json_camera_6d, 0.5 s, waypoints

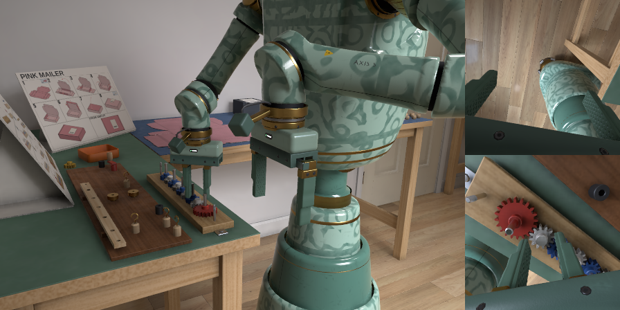R -81 87 975, -1 96 27, -98 -6 18, 32. L 72 72 654, -1 96 28, -47 -25 85, 110. Base. Camera 403, 1 -96 -28
{"right": {"position": [-0.081, 0.087, 0.975], "rotation": [-0.190, 0.266, -0.945, -0.982, -0.059, 0.181], "gripper": 0.032}, "left": {"position": [0.072, 0.072, 0.654], "rotation": [-0.884, 0.118, -0.452, -0.467, -0.253, 0.847], "gripper": 0.110}, "base": [0.000, 0.000, 0.000]}

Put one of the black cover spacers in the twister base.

{"right": {"position": [-0.150, 0.062, 0.946], "rotation": [-0.131, 0.271, -0.954, -0.991, -0.043, 0.124], "gripper": 0.032}, "left": {"position": [0.072, 0.072, 0.654], "rotation": [-0.884, 0.118, -0.452, -0.467, -0.253, 0.848], "gripper": 0.110}, "base": [0.000, 0.000, 0.000]}
